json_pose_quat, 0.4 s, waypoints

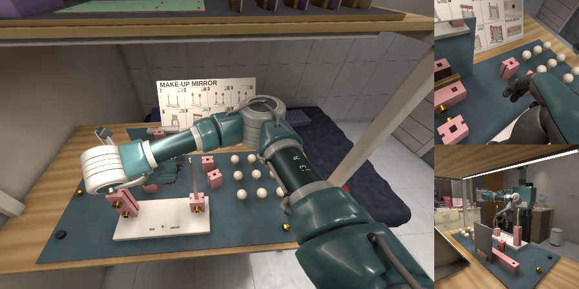R 480 48 148, 28 16 -95, 32 -94 -6, 70, tips 15 5 124, 24 89 126, 7 90 125, -10 40 66, -22 39 60. Base. Head -17 45. Camera 132 -26 595, 68 -21 -71, -29 -96 0
{"arm": {"position": [0.480, 0.048, 0.148], "rotation": [0.058, -0.974, -0.157, -0.152], "gripper": 0.070, "thumb": [0.015, 0.005, 0.124], "index": [0.024, 0.089, 0.126], "middle": [0.007, 0.090, 0.125], "ring": [-0.010, 0.040, 0.066], "little": [-0.022, 0.039, 0.060]}, "base": [0.000, 0.000, 0.000], "head": [-0.299, 0.780]}

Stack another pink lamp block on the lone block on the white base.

{"arm": {"position": [0.498, 0.015, 0.140], "rotation": [0.039, -0.980, 0.162, -0.112], "thumb": [0.015, 0.004, 0.124], "index": [0.024, 0.090, 0.126], "ring": [-0.010, 0.040, 0.065], "little": [-0.021, 0.039, 0.060]}}
